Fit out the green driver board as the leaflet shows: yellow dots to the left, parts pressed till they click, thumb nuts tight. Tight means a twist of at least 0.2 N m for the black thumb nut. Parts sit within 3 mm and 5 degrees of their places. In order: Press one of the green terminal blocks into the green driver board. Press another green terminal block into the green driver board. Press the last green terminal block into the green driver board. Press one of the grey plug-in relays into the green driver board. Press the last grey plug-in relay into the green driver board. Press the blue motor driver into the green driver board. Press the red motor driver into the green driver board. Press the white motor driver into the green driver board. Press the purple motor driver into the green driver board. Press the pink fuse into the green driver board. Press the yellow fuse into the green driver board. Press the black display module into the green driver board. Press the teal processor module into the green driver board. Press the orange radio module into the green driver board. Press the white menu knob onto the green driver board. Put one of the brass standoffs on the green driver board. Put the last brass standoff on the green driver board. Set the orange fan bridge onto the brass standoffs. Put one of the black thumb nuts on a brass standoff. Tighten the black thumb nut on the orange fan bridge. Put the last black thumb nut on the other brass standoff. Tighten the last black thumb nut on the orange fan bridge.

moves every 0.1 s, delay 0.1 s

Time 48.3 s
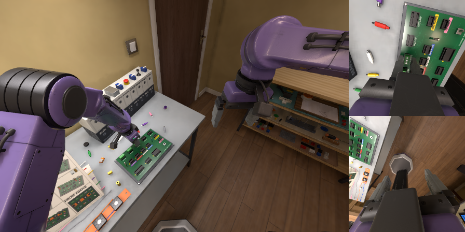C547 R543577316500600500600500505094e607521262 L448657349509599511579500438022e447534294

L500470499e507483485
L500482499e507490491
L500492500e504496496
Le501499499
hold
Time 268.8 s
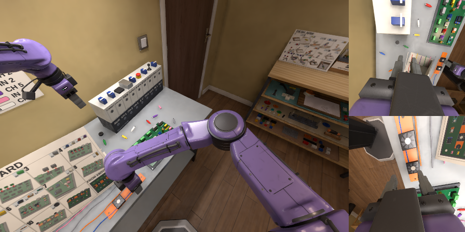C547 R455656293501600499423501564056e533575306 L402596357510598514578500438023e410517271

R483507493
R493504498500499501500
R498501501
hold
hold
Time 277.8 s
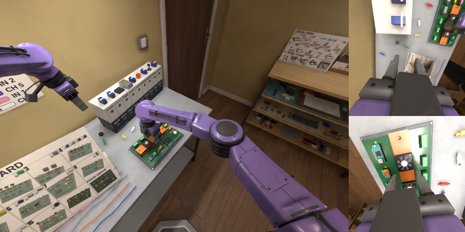C547 R470654354500600500422500562049e539583308 L401600358511598514578500438042e409519272

R551477495499508500500e559484511 L490558511501500499500
R557479494499509500500e562483506 L490561512
R559480492499509500500e561482501 L488562511
R559480492499510499500e560484495 L488562511
R560481492499510499500 L488561511
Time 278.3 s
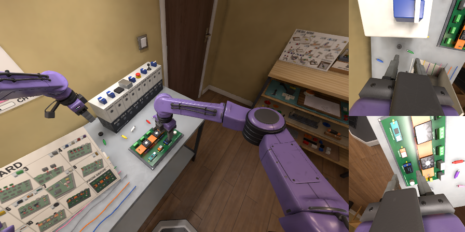C547 R492643351499600501430499571049e566574311 L396626363512598514578499438042e405532283

R560482493499510499500 L489560511502499500500
R561483493499509499500e552488483 L489559510
R560483493499509500500e549490480 L491550508
R560483492498509500500e548492476 L494536505501500500500
R560483492499510500500e545490473 L497521503
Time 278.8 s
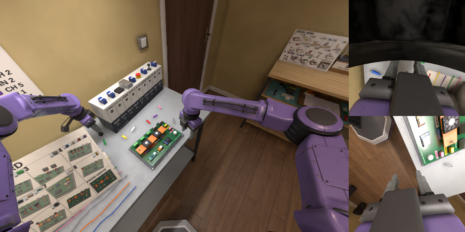C547 R520635348500600501441499581049e592568305 L391653368512598514579499438042e402552293

R561484492499510499500e542493471
R560484492499510499500e539495469 L500502500501500500500
R560484493499509499500e538498466 L500500500
R560484493499509500500
R561483493499510500500
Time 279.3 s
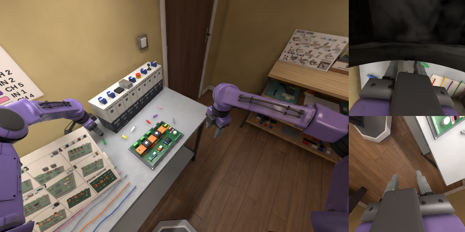C547 R547627344500600501455499589049e612566291 L390659369512598515578500438042e402556294

R559485493499510499500
R555486493499509499500
R546488494499507499500
R534491495
R521495498500502499500
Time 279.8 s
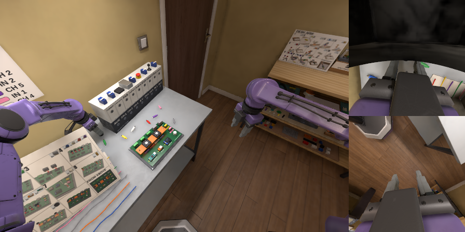C547 R573620341500600500468500595049e624565275 L390659369512598515578500438042e402557294

R510498499500501500500
hold
hold
hold
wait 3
L500505500
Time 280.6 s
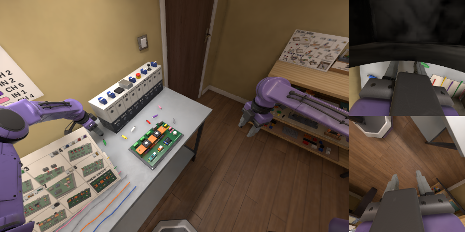C547 R579619341500600500470500595049e626566271 L390659369512598515578500438042e402556294

L500512500
L500518501
L500519501
L500515500
L499510500
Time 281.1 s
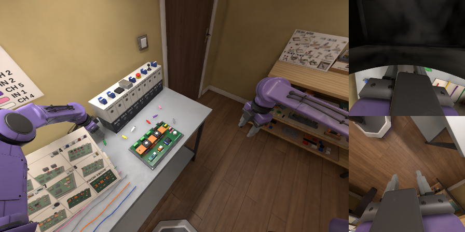C547 R579619341500600500470500595049e626566271 L390665369512598515578500438042e402561296

L500505499
L500502500
hold
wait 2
L500500500500500500460
L500500500500500500460
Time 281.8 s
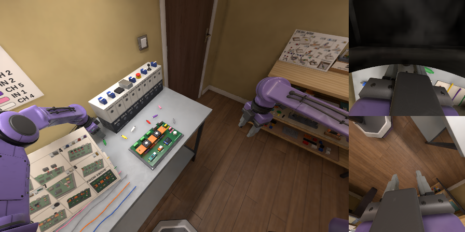C547 R579619341500600500470500595049e626566271 L390667369512598515578500438042e402563296

L500500500500500500470
hold
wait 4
L500492499
L500483498
L502468495
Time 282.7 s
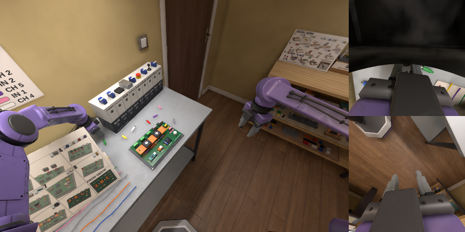C547 R579619341500600500470500595049e626566271 L390666369512598516578500438024e402563296

L506457489
L513448484499501500500
L521446482497502501500
L530448484495504502500
R500500500 L536451487494505503500
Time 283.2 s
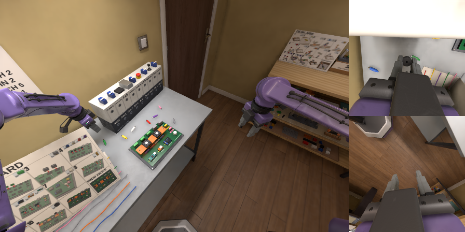C547 R579619341500600500470500595049e626566271 L396645364512598515578500437024e402544290

L541455488494505503500
L545458488494504502500
L550465492496503502500
L554472500
L558482511500499501500
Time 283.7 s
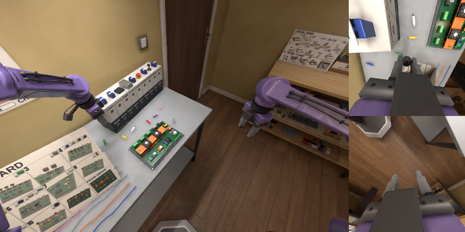C547 R578619341500600500470500595049e626566271 L416626359508599507574499433024e414527285

L559490518501497500500
L560499520501496500500
L560504518501497499500
L560509515502497499500
L560512512502497499500
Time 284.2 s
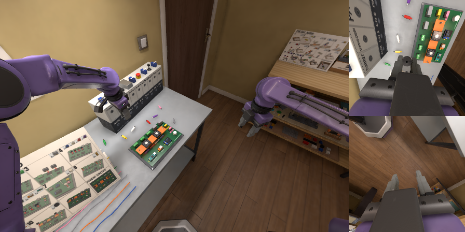C547 R578619341500600500470500595049e626566271 L443623366507599508577500436024e430526289

L559518510
L558523508502499499500
L556529506503499498500
L552534504503499497500
L545538503504500496500
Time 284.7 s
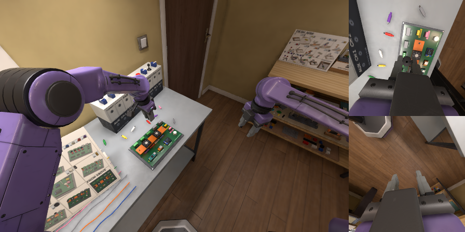C547 R578619341500600500470500595049e626566271 L470633370508599511579500438024e446534294

L537539502504500496500
L523534501
L511525501502500499500
L503514501
hold
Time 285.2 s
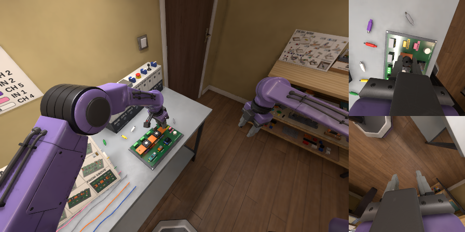C547 R578619341500600500470500595049e626566271 L483649371512598515579500438024e454545299

hold
hold
hold
L499500500
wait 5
L500501499
L499502499
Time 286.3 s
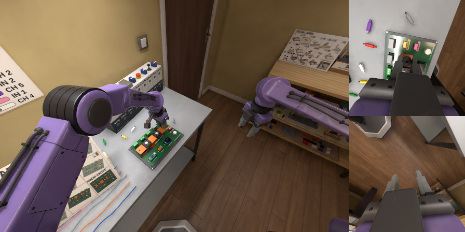C547 R578619341500600500470500595049e626566271 L483649371512598515579500438024e454546299

L499504499
L499504500
L500504500
L500504500
L500504500
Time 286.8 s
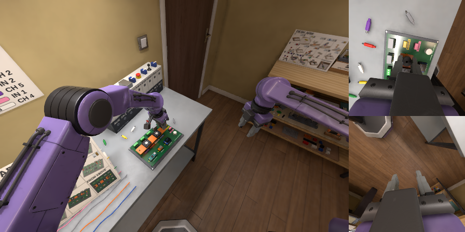C547 R578619341500600500470500595049e626566271 L483651371512598515579500438024e454546299

L500505500
L500505500
L500506499
L500504500
L500503500
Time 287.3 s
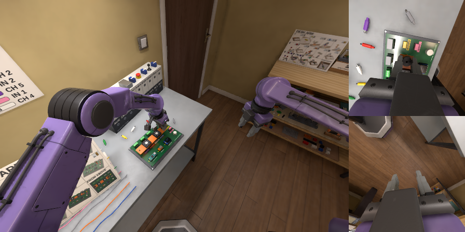C547 R578619341500600500470500595049e626566271 L483653371512598515579500438024e454548300

hold
hold
hold
L500501499500500500515
L500501499500500500506
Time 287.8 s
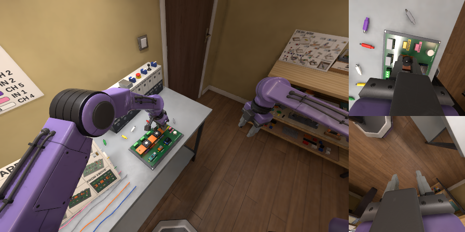C547 R578619341500600500470500595049e626566271 L483654371512598515579500438025e454548300

hold
hold
L500500500498500501500
L500500500494500505500
L500501500490500508500e504521505
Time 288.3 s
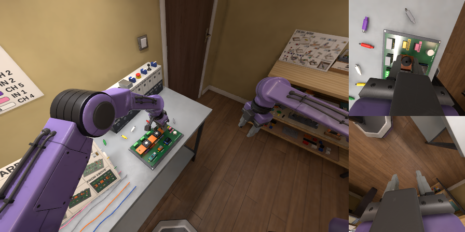C547 R578619341500600500470500595049e626566271 L483654371511598514579500438030e455549300

L500501500488500509500
L499501500490496507500e499525507
L499500500495490504500
L499500500498476502500e498506501
L500500500500460500500e497502501
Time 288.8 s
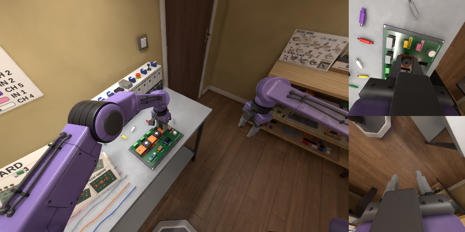C547 R578619341500600500470500595049e626566271 L483654371500600500583500445030e456558302

L500500500500447500500
L500499500500442500500e501499499
L500499500500441500500e499499500
L500500500500441500500
L500500500500440500500e500500499
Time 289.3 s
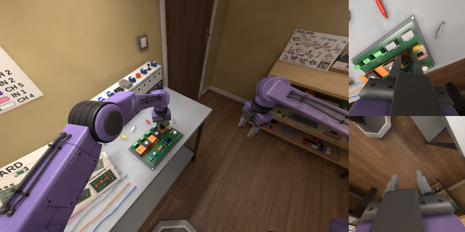C547 R578619341500600500470500595049e626566271 L483654371500600500596500527030e456558302

L500500499500440500500e499500500
L500499500500440499500
L500500500500441499500e499499500
L500500500500448500500
L500500500500460500500e499500500
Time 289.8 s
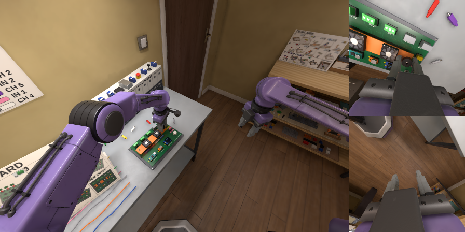C547 R578619341500600500470500595049e626566271 L483654371500600500533500594030e456558302

L500500500500475500500
L500500500500488500500
hold
hold
hold
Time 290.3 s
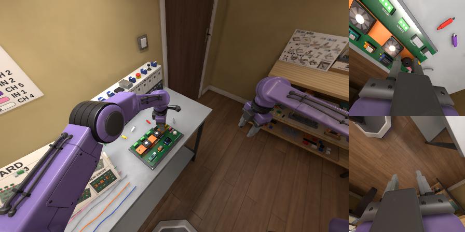C547 R578619341500600500470500595049e626566271 L483654371500600500503500600030e456558302

L500500500500500500470
hold
hold
hold
L500500499500507500500
L500500499500519500500
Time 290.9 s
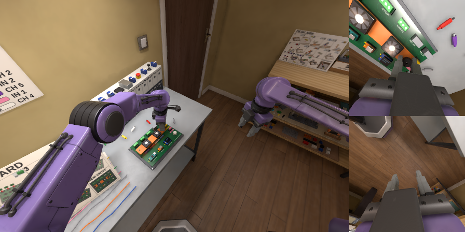C547 R578619341500600500470500595049e626566271 L483654371500600500503500600025e456559302

L500500499500535500500e491501502
L500500499500549500500
L500500499500559500500
L500500499500563500500
L500500499500563500500
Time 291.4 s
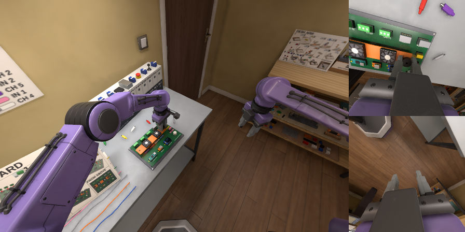C547 R578619341500600500470500595049e626566271 L483654371500600500566500575025e453559303

L500500499500563500500
L500500499500563500500e486506503
L500500499500564500500
L500500499500564500500
L500500499500563500500
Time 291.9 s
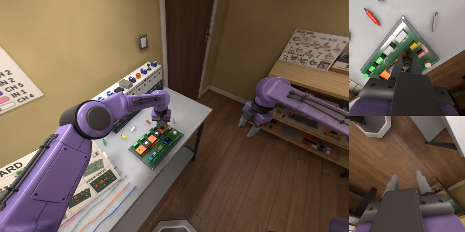C547 R578619341500600500470500595049e626566271 L483654371500600501599500483025e448561305

L500500499500563500500
L500500499500563500500
L499499499500563500500e487508502
L499499499500563500500
L499499499500563500500
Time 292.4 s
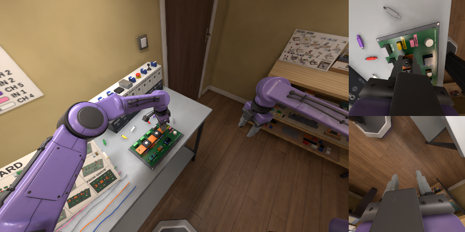C547 R578619341500600500470500595049e626566271 L483654371500600501537501407025e443564305

L499499499500564500500
L499499499500563500500
L499499499500563501500e491512501
L499499499500563501500
L499499499500563500500
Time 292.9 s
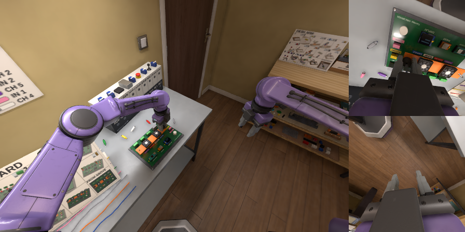C547 R578619341500600500470500595049e626566271 L483654371500600500440500420025e439568306

L499499499500563500500
L500499499500563500500
L500499499500564500500
L500499499500564500500
L500499499500556500500e495510499
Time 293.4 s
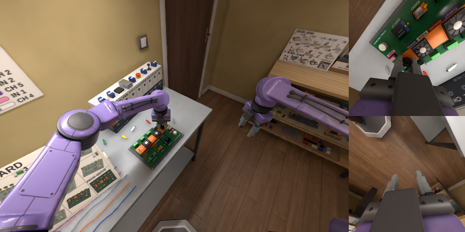C547 R578619341500600500470500595049e626566271 L483654371500600500401500510024e436572306

L500499499500542500500
L500499499500526500500
L500499499500513500500
hold
hold
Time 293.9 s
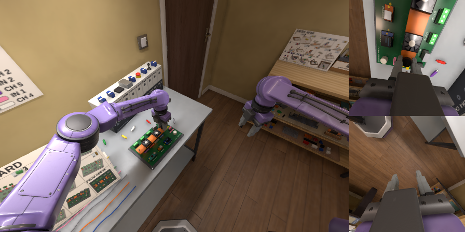C547 R578618341500600500470500595049e626565271 L483654371500600500419500559024e435575306

hold
L500499499500500500515
L500499499500500500506
hold
L499500500
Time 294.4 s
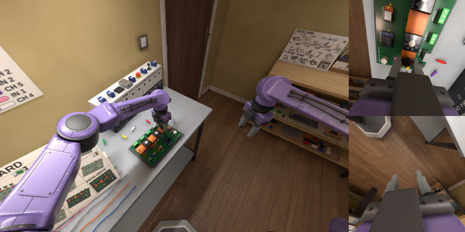C547 R578618341500600500470500595049e626565271 L483653371500600500419500559030e435575306

L499500500500496500500
L499501500500489500500
L500501500500475500500
L501500500500458500500
L501499500500445500500
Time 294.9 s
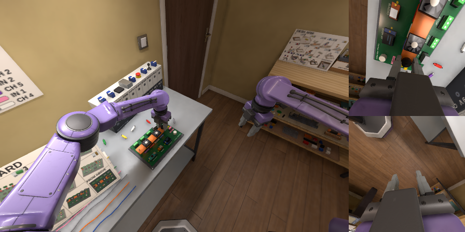C547 R578618341500600500470500595049e626565271 L483654371500600500409500541030e435574306

L500499500500439500500e503493500
L500500500500438500500
L500500500500438500500
L499500500500438500500
L499499500500438500500
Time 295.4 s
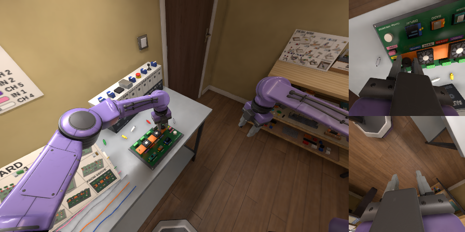C547 R578619341500600500470500595049e626566271 L483654371500600500415500447030e438571306

L500500500500439500500e505493499
L500500500500439500500
L500500500500438500500
L499500500500438500500
L500499500500438500500
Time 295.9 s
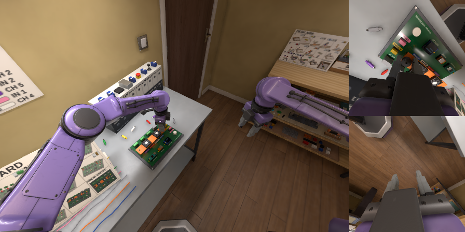C547 R578619341500600500470500595049e626566271 L483654371500600500499500400030e440567306

L500499499500438499500e506493500
L501499499500438499500
L500500499500439499500
L499500500500439500500
L500500500499439500500
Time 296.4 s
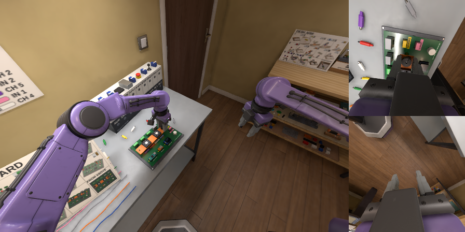C547 R578619341500600500470500595049e626566271 L483654371500600501583500445030e444563305

L500500500499438500500
L500499500500438500500e510495498
L500499500500438500500
L500500500500438499500
L500500500500439499500
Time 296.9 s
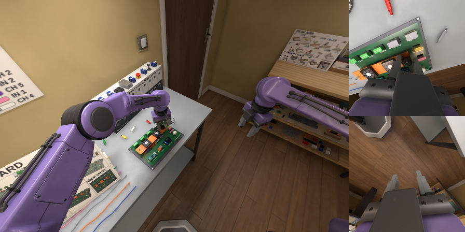C547 R578619341500600500470500595049e626566271 L483654371500600500591500541030e449560304

L499499500500439500500
L500500500500446500500
L500500500500458500500
L500500500500474500500
L499499500500488500500
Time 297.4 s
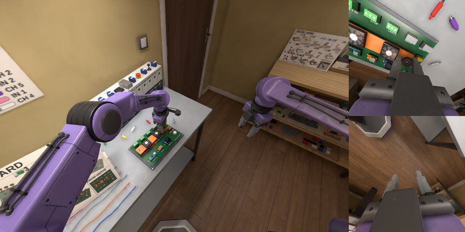C547 R578619341500600500470500595049e626566271 L483654371500600500530500595030e454559303

L500500500500496500500
hold
hold
hold
L500500500500501500470
hold
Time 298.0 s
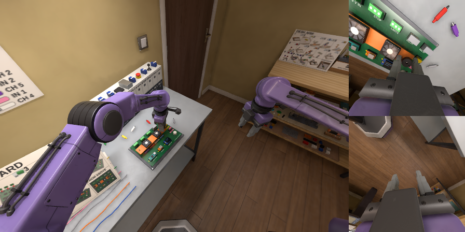C547 R578619341500600500470500595049e626566271 L483654371500600500524500597030e455559303

L499500499500500500500
hold
L499500499500507500500e495500501
L499500499500519500500
L499500499500534500500
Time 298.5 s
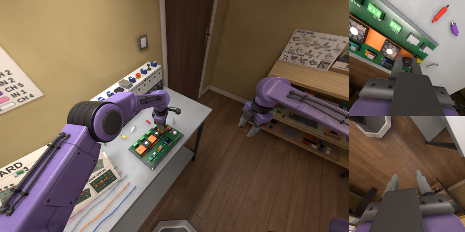C547 R578619341500600500470500595049e626566271 L483654371500600500526500597024e455559303

L499500499500549500500
L499500499500559500500
L499500499500563500500
L500499499500563501500
L500499499500563501500e486507503
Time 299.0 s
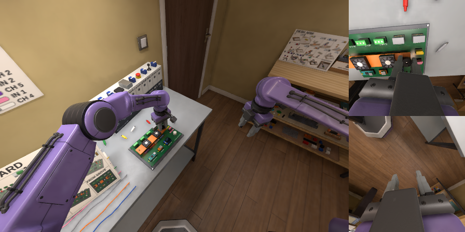C547 R578619341500600500470500595049e626566271 L483654371500600500586499551024e450560304

L500499499500563501500
L500499499500563500500
L500499499500563500500
L500499499500563500500
L500499499500563500500
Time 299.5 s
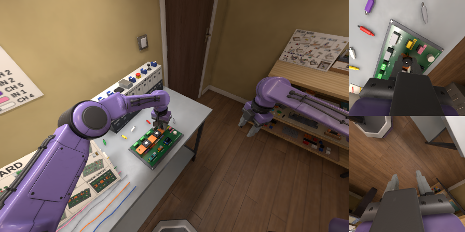C547 R578619341500600500470500595049e626566271 L483654371500600500589500454024e445563305

L500499499500563500500
L500499499500563500500
L500499499500563500500e490511502
L500499499500564500500
L500499499500564500500
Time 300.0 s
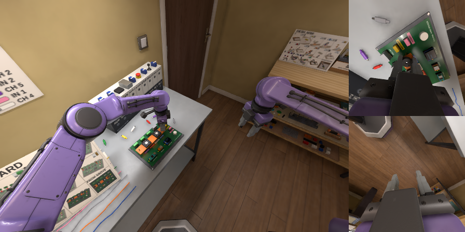C547 R578619341500600500470500595049e626566271 L483654371500600500507500400024e441566306

L500499499500563500500
L500499499500563500500
L500499499500563500500
L500499499500563500500e493510500
L500499499500563500500
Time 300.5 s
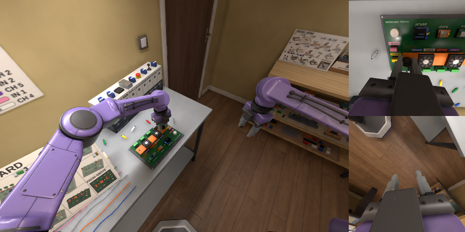C547 R578619341500600500470500595049e626566271 L483654371500600500418500443024e438570306

L500499499500563500500
L500499499501563500500
L500499499501563500500e493509499
L500499499500556500500
L499499499500543500500
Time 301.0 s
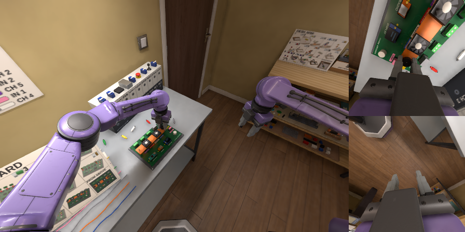C547 R578619341500600500470500595049e626566271 L483654371500600500408500540024e435574306

L499499499500527500500
L499499499500513500500
hold
hold
hold
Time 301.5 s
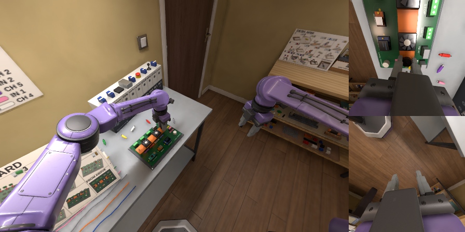C547 R578618341500600500470500595049e626565271 L483654371501600500433500574024e434575306

L499499499500500500514
L499499499500500500506
hold
hold
L501500500500496500500
